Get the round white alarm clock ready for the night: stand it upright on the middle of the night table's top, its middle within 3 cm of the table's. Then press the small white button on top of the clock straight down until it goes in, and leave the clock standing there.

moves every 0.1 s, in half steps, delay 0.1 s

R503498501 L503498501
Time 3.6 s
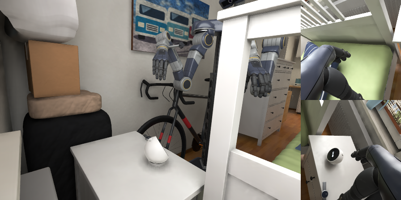C511 R519511452500600500488500401096t515488623i521606624m504606625r487607622l472604602e554522501 L614524424500600500512500599096t515512623i521394624m504394625r487393622l472396602e666524482

Rt500499499i500502499
Rt500492497i500509496m500505498r500503499
Rt498485492i500517490m500512493r500509495l499505497
Rt499480487i500522484m500520486r500516490l499511492
Rt500484488i500517487m500515489r500517488l498518484
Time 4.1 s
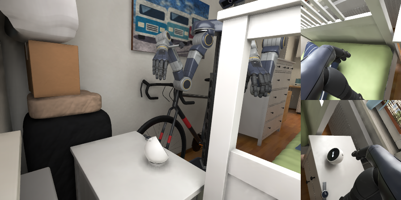C511 R519511452500600500488500401096t514477618i521616620m504614621r487612619l471607601e554522501 L614523424500600500512500599096t515512623i521394624m504394625r487393622l472396602e666524482

Rt499490490i500510490m500510491r500511491l499513487
Rt501496495m500506495r500507494
Rm500504496r500506495l499504495
Rt501499499i500500499l499504496
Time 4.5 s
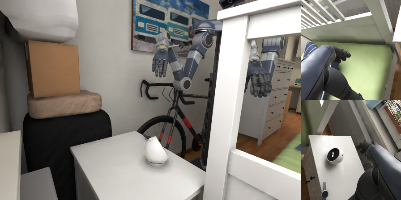C511 R519511452500600500488500401096t514464607i521630608m504629609r487627607l471620589e554522501 L614523424500600500512500599096t515512623i521394624m504394625r487393622l472396602e666524482

R502500499
R497506491498500501500l499503497
R491516474497502503500
R485526457498504505500e518506490
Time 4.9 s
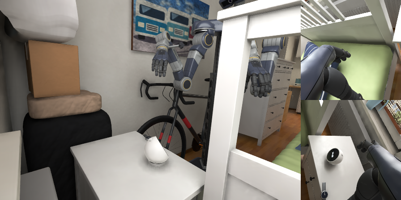C511 R518512450500600499488499401096t515464606i521629607m504630608r487631605l469625584e555523501 L614523424500600500512500599096t515512623i521394624m504394625r487393622l472396602e666524482

R479540442496504508500e524506485
R479556429498502511500e530508487
R479568423500502517500e534510488
R484580419502500523500e537510491
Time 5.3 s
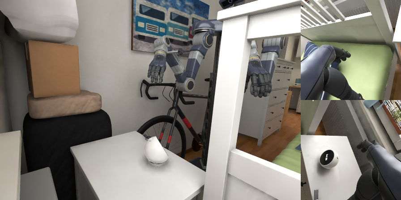C511 R513523436493600498486497401096t515464606i521630607m504630608r487631605l469624585e561524498 L614523424500600500512500599096t515512623i521394624m504394625r487393622l472396602e666524482

R491590420504496528500e541512496
R501596425505492532500e542512500
R511596430506488536500e541510502
R522592437507482538500e538508506
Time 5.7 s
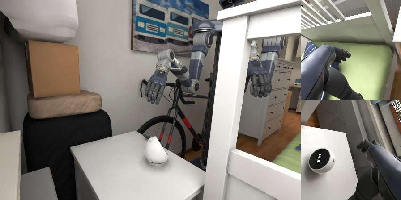C511 R510543418473596502491499400096t515464606i521630607m504630608r487631605l469624585e569526497 L614524424500600500512500599096t515512623i521394624m504394625r487393622l472396602e666524482

R530584447506478536500e532508508
R533572456506478534500e529508509
R534560465502480529500e523506511
R531544474502482523500e518504509
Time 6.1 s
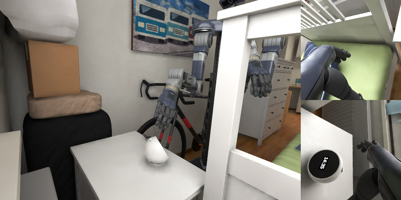C511 R515560407449586501506504400096t515464606i521630607m504630608r487631605l469624585e575528499 L614524424500600500512500599096t515512623i521394624m504394625r487393622l472396602e666524482

R524528485501486515500
R514512493499492509500
hold
hold
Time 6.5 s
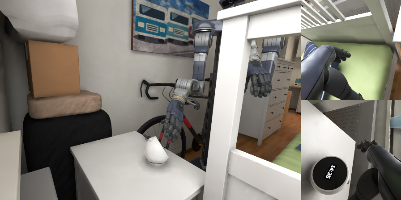C511 R519566403441581497514506401096t515464606i521630607m504630608r487631605l469624585e577528500 L614523424500600500512500599096t515512623i521394624m504394625r487393622l472396602e666524482

hold
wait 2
R503496503
hold
hold
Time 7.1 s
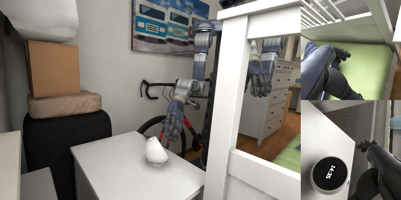C511 R519566404441581496514505401096t515464606i521630607m504630608r487631605l469624585e577528500 L614523424500600500512500599096t515512623i521394624m504394625r487393622l472396602e666524482

hold
R497518503
R491538505
R485556505
R480568505500500500500
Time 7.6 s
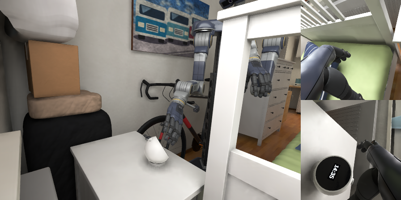C511 R518571404441581496514505401096t515464606i521630607m504630608r487631605l469624585e576528500 L614523424500600500512500599096t515512623i521394624m504394625r487393622l472396602e666524482

R480566505
R484554503t500504504i500496504m500496504r500495504l502496505
R488540502t500505505m500495505r500494505
R494526500i500495504r500494505
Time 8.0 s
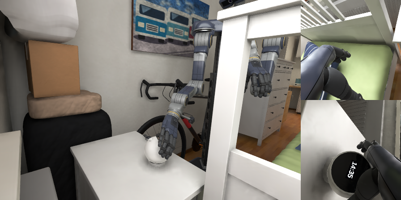C511 R513585404441581497513506401096t515465608i521628609m504628610r487629607l470621588e574527498 L614523424500600500512500599096t515512623i521394624m504394625r487393622l472396602e666524482

R498512501t500503503i500496503m500496503
Rt500501501i500498501m500499500
Rt500507504i500495503m500497501
Rt500501501i500501500m500501500
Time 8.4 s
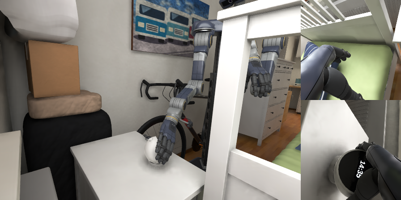C511 R513588404441581497513506401096t515472613i521622613m504623613r487624610l471619590e574527497 L614523424500600500512500599096t515512623i521394624m504394625r487393622l472396602e666524482

Rt500505503i500497502m500498502r500495504l501496503
Rt500502501i500497503m500496504l501495505
Ri500495504r500494504l500495505
Rt500502501i500496503m500495504r500494504l499500500
Rt500502502i501500500m500495504r500495504
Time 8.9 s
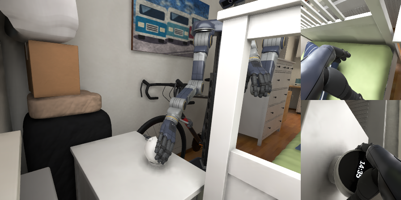C511 R513588404441581496514506401096t515475615i521619616m504620617r487619615l472613596e574527497 L614523424500600500512500599096t515512623i521394624m504394625r487393622l472396602e666524482

Rt500502502i500501499m500495503r500495503
Rt500503502m500494503r500499500
Rt500504502m500494503
Rt500504502m500495503
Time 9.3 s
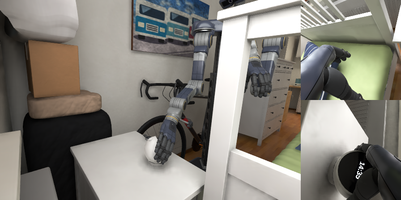C511 R513588404441581496514505401096t515478618i521619616m504614621r487614617l471615594e574527497 L614523424500600500512500599096t515512623i521394624m504394625r487393622l472396602e666524482

Rm500501499
Rt500502501
Rt500502501r500501500
hold
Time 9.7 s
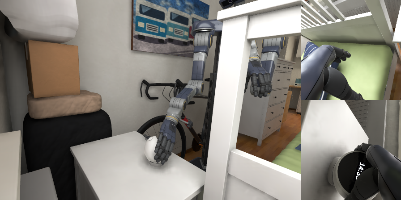C511 R513588404441581497513506401096t515482619i521620615m504614621r487615617l471615594e574527497 L614523424500600500512500599096t515512623i521394624m504394625r487393622l472396602e666524482

Rt501500500
Rt500510503i500493504m500496502r500498501
Rt500502501i500497502m500498502r500496502l500497502
Rt500500501i500496503m500496503r500494503l501495504
Rt500497500i500497503m500501500r500495503
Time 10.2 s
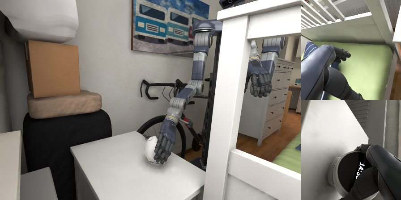C511 R513588404441581496514506401096t515485621i521616618m504612623r487612619l472612596e574527497 L614523424500600500512500599096t515512623i521394624m504394625r487393622l472396602e666524482

Rt500501501i500496503r500501500l500494504
Rt500505502i500498501m500498501r501500500l500494504
Rt500518504i500491503m500493502r500497501
Rt501532504i500484504m500489502r500495502l500498502
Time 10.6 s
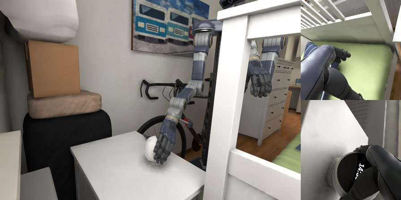C511 R513588404441581496514505401096t515487622i521613620m504610624r488611619l472605601e574527498 L614523424500600500512500599096t515512623i521394624m504394625r487393622l472396602e666524482

Rt501539502i499480505m500488501r500494502
Rt500533502m500487502r500493502 L501500502
Rr501492502l500497501
Rm501487501l500497502
Rt499531501m501487501r501494502l501499501
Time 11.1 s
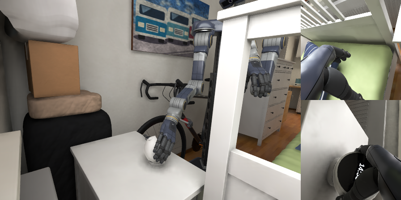C511 R513588404441581496514506401096t516494623i521609621m504608624r487609620l471603603e574527498 L614524424500600500512500599096t515512623i521394624m504394625r487393622l472396602e666524482

Rl501502499
R501498502t498531501l501498501
R501496502
R501490502
R501484502t497531501r501494502l502499500
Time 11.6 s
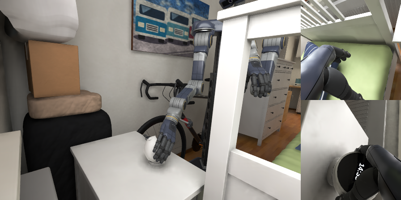C511 R513588405441581497514506401096t517493624i521609621m504608624r487609620l471604602e574527498 L613524424500600500512500599096t515512623i521394624m504394625r487393622l472396602e666524482

R502476499
R502472499t494531501r501493502l502500500
R502472499m500486502l501501499
R503478501
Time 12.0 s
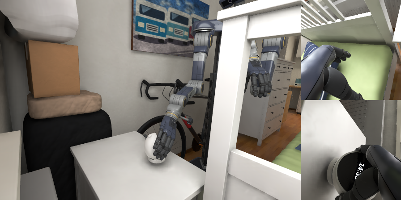C511 R512583404441581497514506401096t517493624i521610620m504609624r487610620l472605602e574528498 L613524424500600500512500599096t515512623i521394624m504394625r487393622l472396602e666524482

Rt494531501r502492502l501499500
hold
hold
R484496503500492500500
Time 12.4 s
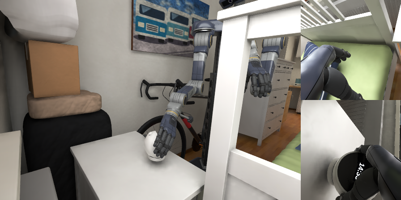C511 R513582404441581497514506401096t516494624i521610620m504609624r488610620l472604601e575528498 L613524424500600500512500599096t515512623i521394624m504394625r487393622l472396602e666524482

R462496507500484500500
R441496512500478500500
R427496515500472500500
R420498513498468501500t494530501m501485502
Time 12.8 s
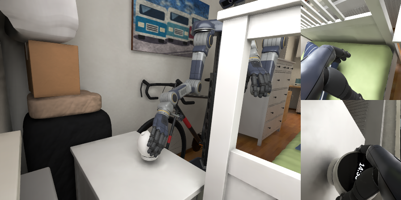C511 R500582406443581488529506405096t516494624i521610620m504609624r488610620l472604601e566526496 L613524424500600500512500599096t515512623i521394624m504394625r487393622l472396602e666524482

R424504512498468501500
R445514511498478501500
R467522508499486503500
R487522505
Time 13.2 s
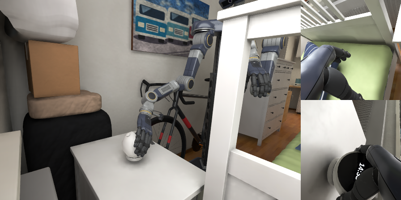C511 R487586407446581477546506411096t515493624i521610620m504609624r488610620l472605601e554520491 L613524424500600500512500599096t515512623i521394624m504394625r487393622l472396602e666524482

R499512503
R504506501500500500500
hold
hold
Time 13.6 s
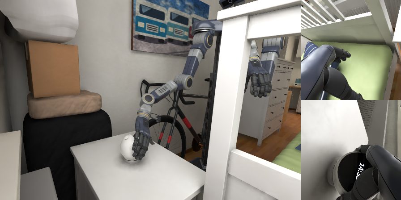C511 R487588407446581476546505411096t514493624i521610620m504609624r488610620l472605601e553519490 L614524424500600500512500599096t515512623i521394624m504394625r487393622l472396602e666524482

hold
R503500501t497521502i499489504m500489502r502494502l500499501
R503498501t499507502i500496502m500496501r501498501
Rt500499500i500501500m500501500r500501500l500501500
Rt500499500i500501499m500502499r500502499l500502499
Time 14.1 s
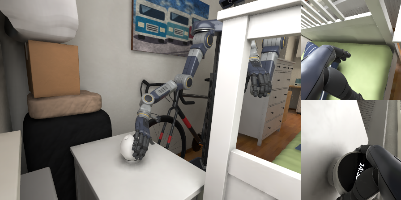C511 R487588407446581476546505412096t514490623i521612620m504610624r488611620l472605602e553519490 L614524424500600500512500599096t515512623i521394624m504394625r487393622l472396602e666524482

R503498503t500500501i500502498m500504498r500503498l501502498
Rt500499500i500503497m500504497r500503497l501502498
Rt500489495i500514489m500510492r500510493l499513489
R503496503t502479486i500515489m500516487r500514490l498518483
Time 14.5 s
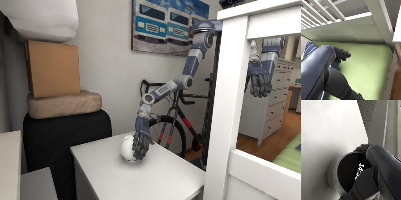C511 R487588407446581477546505412096t515486622i521615617m504614621r487614617l472607600e553519490 L614524424500600500512500599096t515512623i521394624m504394625r487393622l472396602e666524482

R506480504t500473478i500512492l499518482
R508460504499502498500t499485488m500509493r500508493l499506493
R508454506495508491500t499494494i500502499r500505495l499502497
R508456504493516486500t500499499
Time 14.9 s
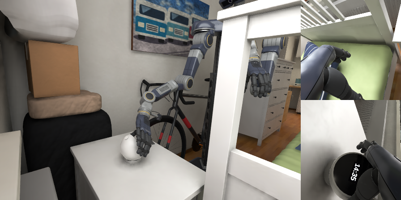C511 R488583408447582477545504411096t515463607i521629608m504629609r487628607l470624584e556521493 L613524424500600500512500599096t515512623i521394624m504394625r487393622l472396602e666524482

R506458504491520480500
R505458502489522476500
R503460503489524474500l500500501
R503460501487524475500
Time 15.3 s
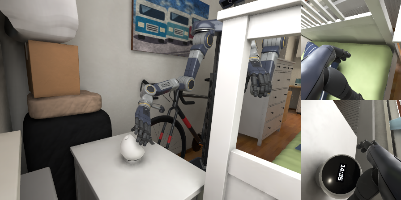C511 R489574408457588478530491405096t515463606i521629607m504630608r487631604l469625583e558522494 L613524424500600500512500599096t515512623i521394624m504394625r487393622l472396602e666524482

R501458502488524477500
R498458501489524476500
R495460498489524474500
R490460495488524477500l500500499
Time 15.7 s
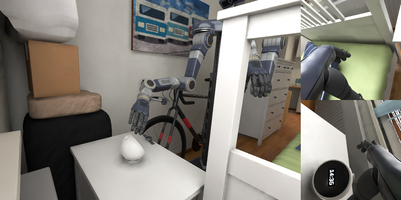C511 R489566408470593477509479403096t515463606i521629607m504630608r487631604l469625584e558522494 L614524424500600500512500599096t515512623i521394624m504394625r487393622l472396602e666524482

R487462494489524476500
R484466491489522474500
R477472489488522477500l501499501
R474480486488524477500
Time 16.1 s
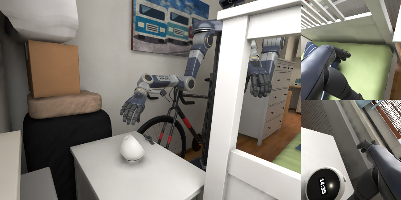C511 R486558406484595473487470405096t515463606i521629607m504630608r487631604l469625583e556520491 L614524424500600500512500599096t515512623i521394624m504394625r487393622l472396602e666524482

R474490486490522478500
R476498487491518482500l500500501
R482502491493514486500
R490504497495510491500
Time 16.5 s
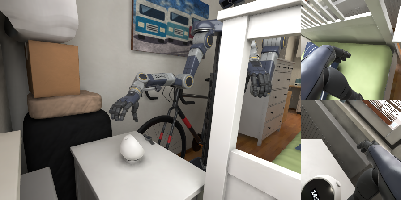C511 R481557403495594467468467411096t515463606i521629607m504630608r487631604l470624584e552517487 L613524424500600500512500599096t515512623i521394624m504394625r487393622l472396602e666524482

R496500499l500501499
hold
R503498501500500500500
hold
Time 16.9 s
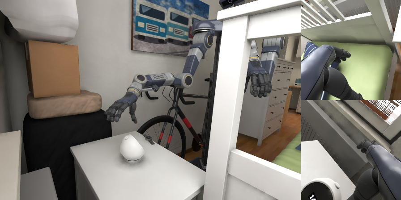C511 R480558402496594466464467413096t515463606i521629607m504630608r487631604l469625584e552517487 L614524424500600500512500599096t515512623i521394624m504394625r487393622l472396602e666524482

Rt500501500
Rt517512507i500503498m500502500
Rt547539510i502507496m500506500r499503500l499500500
Rt564572498i504510493m500516498r498508498l497500501
Rt549596475i505510492m501520493r496509497l493500500
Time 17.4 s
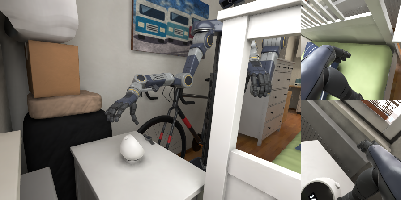C511 R479558402496594466464467413096t547485616i523635604m504635608r487633604l469625584e552517487 L613524424500600500512500599096t515512623i521394624m504394625r487393622l472396602e666524482

Rt505600460i503507494m501512496r496508496l492499500
Rt479571467l494499500
Rm500500501
Rt489506501i497489511m499494506
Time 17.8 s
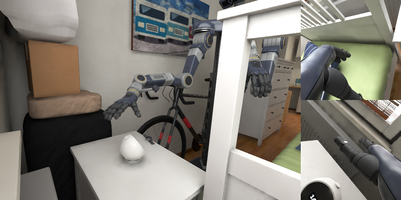C511 R480558402496594466464467413036t569596576i526643597m505651604r483643600l461624584e552517487 L614524424500600500512500599096t515512623i521394624m504394625r487393622l472396602e666524482

Rt492489510i491461527m499456522r500481514l500493507
Rt486473514i490429529m500410506r504428517l505460520
Rt474461508i495420516m502405468r507403483l514425504
Rt467458495i499444502m503440450r507423455l516426470
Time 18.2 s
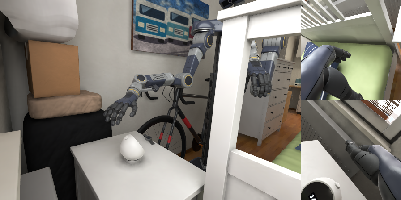C511 R479558402496594466464467413000t552582588i516591627m504581622r485594620l464599601e552517487 L613524424500600500512500599096t515512623i521394624m504394625r487393622l472396602e666524482

Rt476471491r504468454l507457458
Rt486484495i500495499l505489470
Rt494495498i500498500m500500497r500499493
R503500501t498498499i500498499m500500499r500500496l501500497
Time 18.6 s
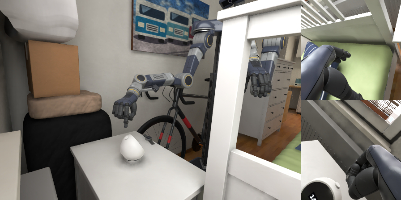C511 R480558402496594466464467413000t524547582i516553626m506544575r490540570l477538562e552517487 L613524424500600500512500599096t515512623i521394624m504394625r487393622l472396602e666524482

R501514502t498498499i501496499
R501530502
R501538502i500497499
R501538502i500498500
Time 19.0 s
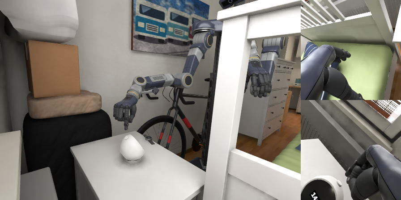C511 R479563402497594466464467413000t521545581i517549625m506544575r490540567l478539560e551516487 L614524424500600500512500599096t515512623i521394624m504394625r487393622l472396602e666524482

R501530504
R503522503
R503518501
R503516501
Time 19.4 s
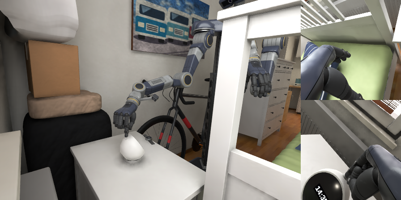C511 R479569402496594466464467413000t521544581i517547624m506544575r490540567l478539560e550516486 L614524424500600500512500599096t515512623i521394624m504394625r487393622l472396602e666524482

R503512503
Ri500501500
hold
Ri500502501
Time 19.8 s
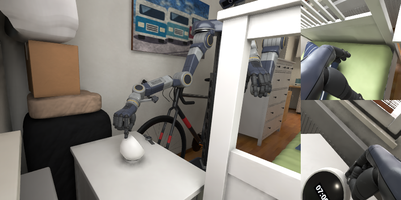C511 R479570402496594465464466413000t521544581i518547624m506544575r490540567l478539560e550515486 L614524424500600500512500599096t515512623i521394624m504394625r487393622l472396602e666524482

R505508502i499503501
R505492502
R506472504
R508446506
R512426509i500499500
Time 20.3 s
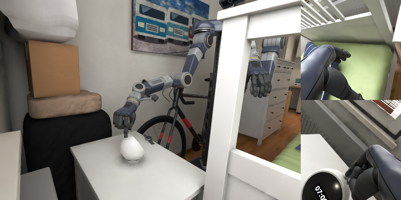C511 R479567403496594466464467413000t521545581i517549625m506544575r490540567l478539560e552517487 L613524424500600500512500599096t515512623i521394624m504394625r487393622l472396602e666524482

R519414517
R524414526i500499500
R527426529i500499500
R524440527
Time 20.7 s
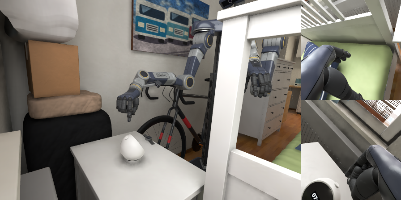C511 R483549407496594466464467413000t521545581i517549625m506544575r490540567l478539560e556520491 L614524424500600500512500599096t515512623i521394624m504394625r487393622l472396602e666524482

R520456521
R514472514
R507484508
R504494505
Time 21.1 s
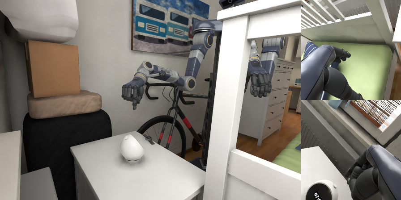C511 R487541410496594466464467413000t521545581i517548624m506544575r490540567l478539560e558522492 L614524424500600500512500599096t515512623i521394624m504394625r487393622l472396602e666524482

hold
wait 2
Rt500500508i499509503m500500504
Rt498491529i499527505m499501520r500499513l501498505
Rt495467542i502545502m498522541r499507537l500501526
